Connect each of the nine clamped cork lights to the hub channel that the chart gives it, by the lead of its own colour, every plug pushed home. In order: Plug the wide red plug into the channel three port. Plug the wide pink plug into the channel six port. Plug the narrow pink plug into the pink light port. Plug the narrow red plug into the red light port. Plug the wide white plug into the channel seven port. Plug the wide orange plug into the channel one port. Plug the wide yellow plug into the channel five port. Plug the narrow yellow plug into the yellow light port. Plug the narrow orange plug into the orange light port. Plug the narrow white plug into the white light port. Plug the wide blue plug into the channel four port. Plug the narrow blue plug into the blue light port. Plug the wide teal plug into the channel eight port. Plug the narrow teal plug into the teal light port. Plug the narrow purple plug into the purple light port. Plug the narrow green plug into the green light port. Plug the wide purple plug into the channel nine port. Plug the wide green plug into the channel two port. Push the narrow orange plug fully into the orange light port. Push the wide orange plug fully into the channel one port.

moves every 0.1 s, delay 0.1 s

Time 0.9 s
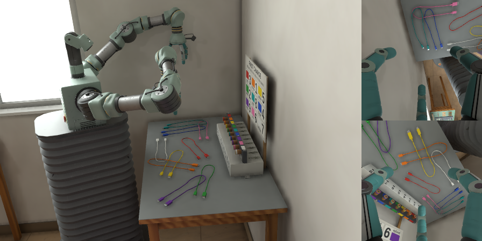C523 R479650648499600500464500593101t500438647i549528647m451528647e478615582 L491622763500600500537500407101t500563647i549472647m451472647e422578757

Rt500508500i490494500m510494500 Lt500492500i490506500m510506500
Rt500508500i490494500m510494500 Lt500492500i490506500m510506500
Rt500508500i490494500m510494500 Lt500491500i490506500m510506500
Rt500508500i489494500m511494500 Lt500491500i489506500m511506500
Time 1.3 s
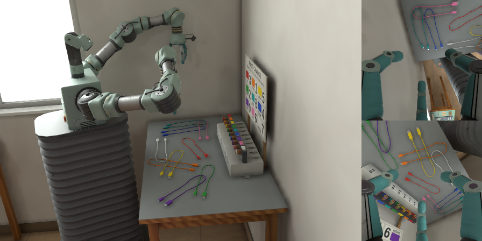C523 R479650648499600500464500593074t500449647i536521647m464521647e478615582 L491622763500600500537500407073t500551647i536479647m464479647e421578757

R497498500t500511500i489494500m511494500 L496499501t500489500i489506500m511506500
Rt500512500i489494500m511494500 L495499501t500488500i489506500m511506500
R497497501t500512500i490494500m510494500 Lt500488500i490506500m510506500
Rt500512500i495497500m505497500 L496499500t500487500i495503500m505503500
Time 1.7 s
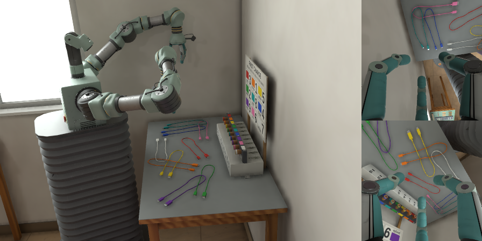C523 R478650648499600500464500593050t500460647i525515647m475515647e478615582 L490622763500600500537500407049t500539647i525485647m475485647e421578758

R498498501t500512500i496497500m504497500 L497499500t500487500i496502500m504502500
Rt500509500i499499500m501499500 Lt500498499i496502499m504502499
Rt500504498i491495497m509495497 Lt500493497i488507495m512507495
Rt500503500i499500500m501500500 Lt500497499i499501499m501501499
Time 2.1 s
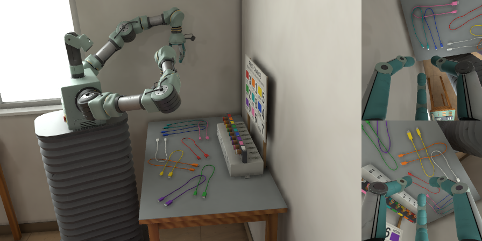C523 R478649648499600500464500593033t500473647i521512647m479512647e478615583 L490622763500600500537500407033t500529647i519489647m481489647e421578758

R498499500500499500500t500504499i495497498m505497498 Lt500490498i493504497m507504497
R497499501501497500500t500510497i490494495m510494495 Lt500487496i489507494m511507494
R496499503502492501500t500500501i502501500m498501500 Lt500501501i505497502m495497502
R494498505504487502500t500499501i505503502m495503502e499499499 Lt500504502
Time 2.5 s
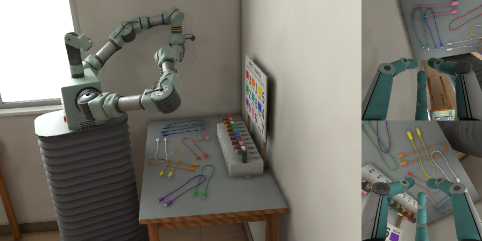C523 R478650648499600500462499593016t500480645i512507644m488507644e478615582 L490622763500600500537500407009t500517643i509495642m491495642e421578758

R492498508506480503500e498497497
R488497510508475504500e497496496 Li505497502
R485497513510470505500e497496495 Lt500500501
R481495516514465506500e497498495
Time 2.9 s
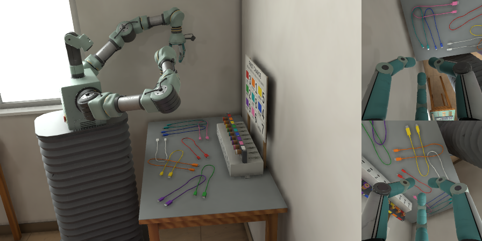C523 R476649650495600506444492582029t500477646i519511647m481511647e477614581 L490622763500600500537500407029t500523646i519489647m480489647e421578758

R478493519517462506500e496497492
R474490521521459506500e495497491
R471486524526458506500e495499491
R468481527530457505500e494497490
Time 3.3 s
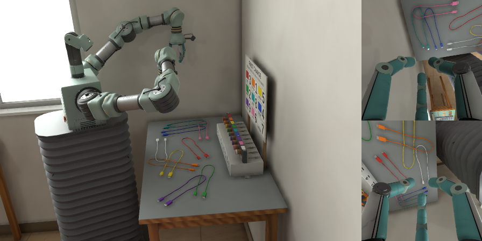C523 R469647657484597520417476550030t500477646i520511647m480511647e476613578 L490622763500600500537500407030t500523647i520489647m480489647e421578758

R466476530535458505500e494499489
R466469532539461504500e493497488
R467462533543465502500e493499488
R470454533546469501500e493499488
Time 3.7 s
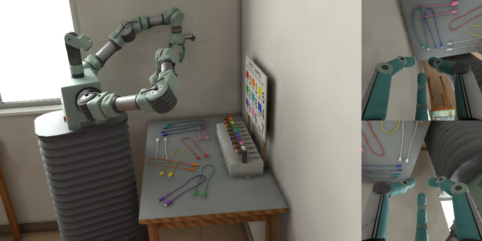C523 R459640667465584542407463497030t500477646i520511647m480511647e473612575 L490622763500600500537500407030t500523647i520489647m480489647e421578758

R474448532549475499500e493501488
R481443530550481498500e492499488
R488439528550488496500e492499488
R497438525548495495500e492500488
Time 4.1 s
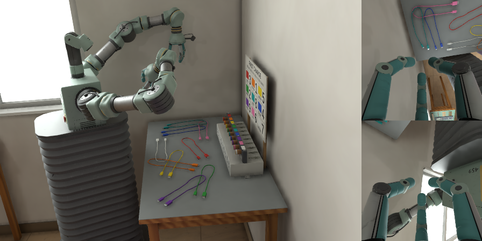C523 R451624677450555567414477455030t500477646i520511647m480511647e471611571 L490622763500600500537500407030t500523647i520489647m480489647e421578758

R505438522546501493500e493501489
R513441518542506493500e493501489
R520445514538510492500e494502490
R525451510533514493500e494502491
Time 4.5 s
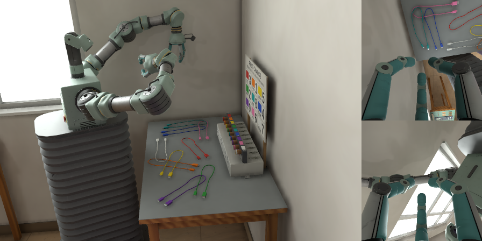C523 R452604685453521586413508451030t500477646i520511647m480511647e468610567 L490622763500600500537500407030t500523647i520489647m480489647e421578758

R528457507528516493500e495502493
R529464504523517493500e495501493
R528471502519516494500e496501495
R526477501515515495500e497501496
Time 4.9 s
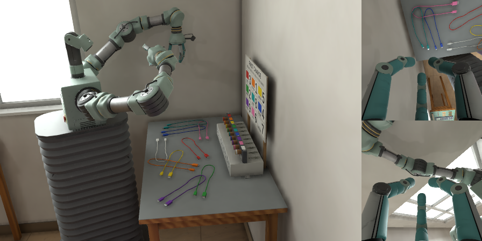C523 R462590687469497595408528471030t500477646i520511647m480511647e466610565 L490622763500600500537500407030t500523647i520489647m480489647e421578758

R522482500511513496500e498502497
R518487500508511497500e499502498
R512491499505508497500
R506494500
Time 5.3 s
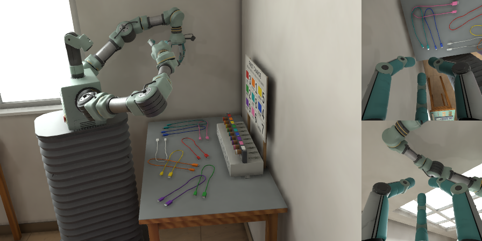C523 R471584687483486597407535489030t500477646i520511647m480511647e465611563 L490622763500600500537500407030t500523647i520489647m480489647e421578757

hold
hold
hold
hold
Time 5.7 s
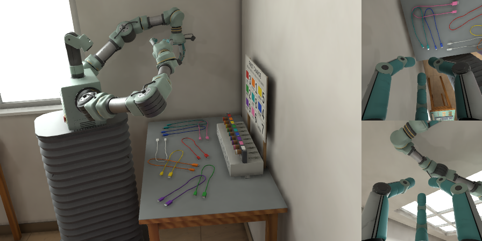C523 R471584687485485598407536491030t500477646i520511647m480511647e465610563 L490622763500600500537500407030t500523647i520489647m480489647e421578757

R499499501500501500500
R501498501501502500500
R507497502502504499500
R514495503503508498500e502500502
R523495503503512497500e502498504
R531496504503516496500e501496503
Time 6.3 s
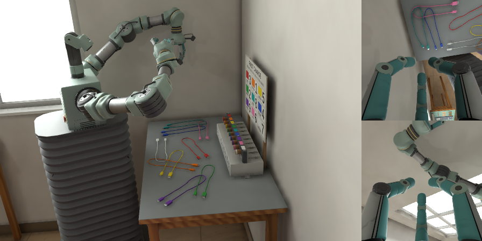C523 R475583687489483598407537496030t500477646i520511647m480511647e465610563 L490622763500600500537500407030t500523647i520489647m480489647e421578757

R540499503502520496500e502497504
R548503502500524495500
R555510499497528494500e502497504
R560518495492531493500e502497504
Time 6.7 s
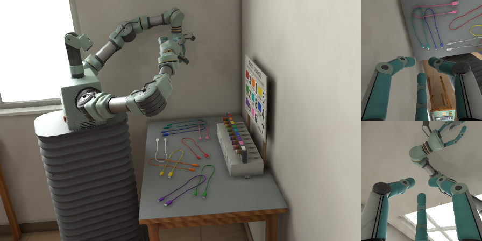C523 R488583688510482598410541517030t500477646i520511647m480511647e465609564 L490622763500600500537500407030t500523647i520489647m480489647e421578757

R563529491486532493500e502497504
R564540487479532493500e502496504
R561551481473531494500e502495505
R555559475467529495500e502494506
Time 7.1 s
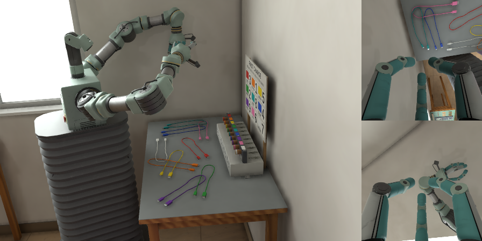C523 R509593684541493591424552538030t500477646i520511647m480511647e465608565 L490622763500600500537500407030t500523647i520489647m480489647e421578757

R547566470461525497500e502494505
R536570465457520499500e501493504
R525573462454514501500e501493504
R514571459453509503500e501492505
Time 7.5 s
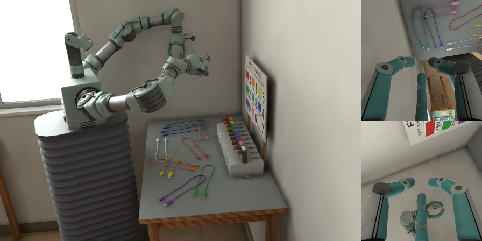C523 R525614674563525573435569532030t500477646i520511647m480511647e465607565 L490622763500600500537500407030t500523647i520489647m480489647e421578758

R505567458453503505500e502493506
R497561458455499507500e502494506
R491553460459495508500e502495505
R487544464464493508500e502495505
